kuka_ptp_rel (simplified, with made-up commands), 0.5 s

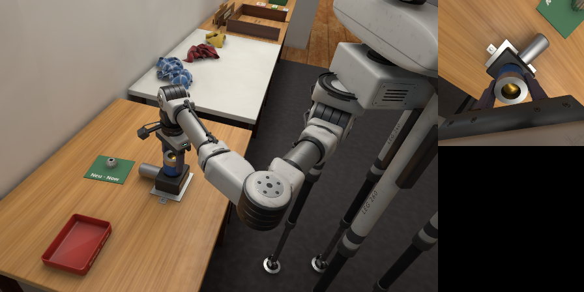R joints -52 88 86 120 -91 -95 -102, 658 -57 98, 0 0 -100, 57 -82 0, 57. Torso joints 619. Base. Camera 661 617 718, -16 -76 -63, -99 12 10

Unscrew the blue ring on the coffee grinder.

PTP_REL {A1 -0.07, A2 -0.32, A3 -0.30, A4 0.19, A5 0.29, A6 -0.21, A7 -54.47}
GRIP(72.2)
